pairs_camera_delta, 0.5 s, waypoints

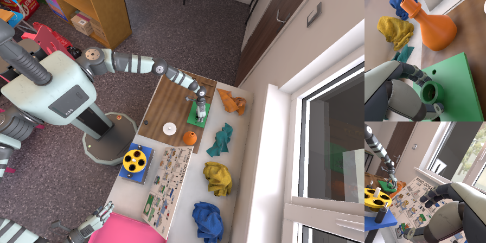R -333 368 711, 20 -29 93, 86 -40 -31, 50, tips 13 8 105, 20 71 105, 5 71 105, -8 34 55. L 109 -32 1138, -10 34 93, -26 -91 31, 37, tips 12 -15 104, 20 -64 105, 5 -65 105, -8 -34 56. Base. Camera 1829, 10 -35 -93

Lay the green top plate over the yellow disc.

R: position x=+0 y=+0 z=+0 rotation rx=-0.4 ry=-0.3 rz=+0.1 grip=+1 thumb thumb_x=+0 thumb_y=+0 thumb_z=+0 index index_x=+0 index_y=+0 index_z=+0 middle middle_x=+0 middle_y=+0 middle_z=+0 ring ring_x=+0 ring_y=+0 ring_z=+0 | L: position x=+0 y=+0 z=+1 rotation rx=-0.2 ry=-0.6 rz=-0.3 grip=-21 thumb thumb_x=+2 thumb_y=-26 thumb_z=-7 index index_x=-1 index_y=+14 index_z=-3 middle middle_x=+0 middle_y=+13 middle_z=-3 ring ring_x=+0 ring_y=+0 ring_z=-2 | base forward=+0 left=+0 turn_left=+0.0
